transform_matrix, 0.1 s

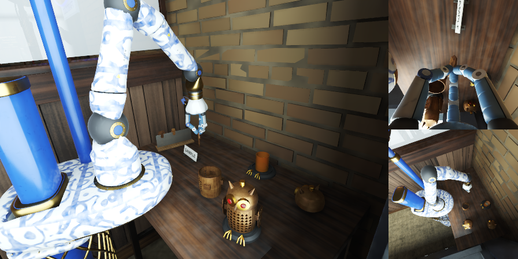R 388 180 194, 4 5 -100, 99 -16 3, 0, tips 0 -9 146, 6 4 145, -5 4 146. Base. Camera 145 -647 561, 24 89 -38, 96 -29 -7
matrix: 0.155 0.987 0.039 0.388 0.987 -0.157 0.046 0.180 0.051 0.031 -0.998 0.194; gripper: 0.000; thumb: 0.000 -0.009 0.146; index: 0.006 0.004 0.145; middle: -0.005 0.004 0.146
base: 0.000 0.000 0.000

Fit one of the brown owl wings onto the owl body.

matrix: -0.106 0.993 0.042 0.384 0.994 0.104 0.044 0.124 0.039 0.046 -0.998 0.195; gripper: 0.004; thumb: 0.000 0.005 0.138; index: -0.011 -0.006 0.133; middle: 0.012 -0.007 0.133
